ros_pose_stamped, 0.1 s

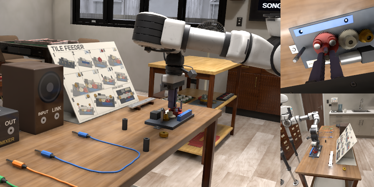R 607 -255 53, 0 1 -100, 15 99 0, 12. Base. Camera 275 961 373, 35 -91 -22, -93 -37 5
pose: {position: {x: 0.6074, y: -0.2554, z: 0.0533}, orientation: {x: -0.073, y: -0.997, z: -0.002, w: 0.002}}
gripper: {position: 0.0118}
base: {forward: 0.0000, left: 0.0000, turn_left: 0.000}

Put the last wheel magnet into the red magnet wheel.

pose: {position: {x: 0.6085, y: -0.2545, z: 0.0553}, orientation: {x: -0.073, y: -0.997, z: -0.002, w: 0.002}}
gripper: {position: 0.0000}
